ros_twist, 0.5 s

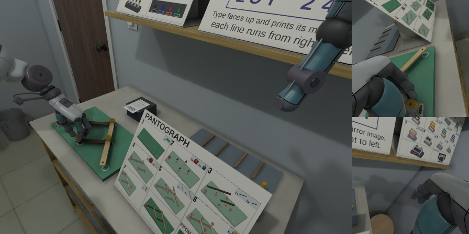R 590 -100 522, 0 -1 -100, 87 -50 0, 119, tips 21 -14 152, 30 130 154, 6 130 155. L 355 579 69, 0 0 -100, -70 72 0, 17, tips 22 -39 152, 33 -76 154, 8 -77 154. Base. Camera 334 -136 609, 48 66 -58, 83 -56 6

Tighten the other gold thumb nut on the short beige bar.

right_twist: {linear: {x: 0.000, y: 0.000, z: 0.000}, angular: {x: 0.00, y: 0.00, z: 0.00}}
right_gripper: {position: 0.119}
right_thumb: {thumb_x: 0.000, thumb_y: 0.000, thumb_z: 0.000}
right_index: {index_x: 0.000, index_y: 0.000, index_z: 0.000}
right_middle: {middle_x: 0.000, middle_y: 0.000, middle_z: 0.000}
left_twist: {linear: {x: 0.001, y: 0.001, z: 0.000}, angular: {x: -0.01, y: -0.01, z: -1.83}}
left_gripper: {position: 0.002}
left_thumb: {thumb_x: 0.001, thumb_y: -0.008, thumb_z: -0.002}
left_index: {index_x: -0.002, index_y: 0.004, index_z: 0.000}
left_middle: {middle_x: 0.000, middle_y: 0.005, middle_z: 0.000}
cmd_vel: {linear: {x: 0.000, y: 0.000}, angular: {z: 0.000}}
